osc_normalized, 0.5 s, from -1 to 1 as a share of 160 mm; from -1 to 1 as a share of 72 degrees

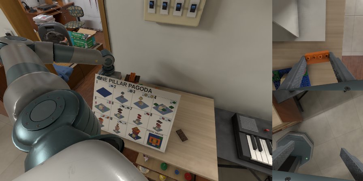R 432 -293 1104, 0 0 -100, 0 -100 0, 128. L 343 629 853, 0 0 -100, -64 76 0, 62. Base. Head 52 45. Camera 103 66 1469, 43 56 -71, 79 -61 0

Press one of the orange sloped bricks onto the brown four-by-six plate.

[0.002, 0.001, -0.001, 0.000, 0.000, 0.000, -1.00, 0.325, 0.158, 0.421, 0.003, 0.001, 0.655, 0.18, 0.000, 0.000, 0.000, 0.000, 0.000]
